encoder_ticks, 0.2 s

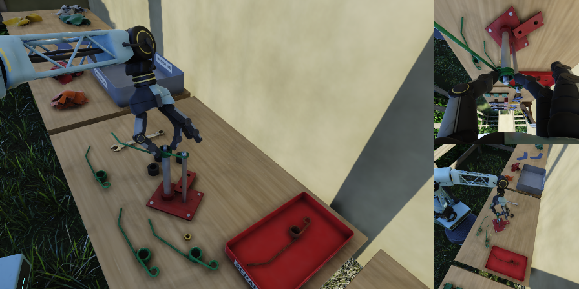R joints -26 17 15 83 -29 91 27, 616 276 228, 16 -42 -89, 96 29 4, 31, tips 0 -28 176, 30 97 176, 0 25 178, -30 95 176. Torso joints 199. Base. Camera 535 -294 716, 30 71 -64, 94 -33 9
1754,2239,2220,2991,1714,3078,2352,31,0,-28,176,30,97,176,0,25,178,-30,95,176,199,0,0,2048

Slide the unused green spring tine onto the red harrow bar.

1755,2243,2218,3027,1714,3041,2369,16,0,-6,167,30,97,176,0,-10,162,-30,95,176,199,0,0,2048
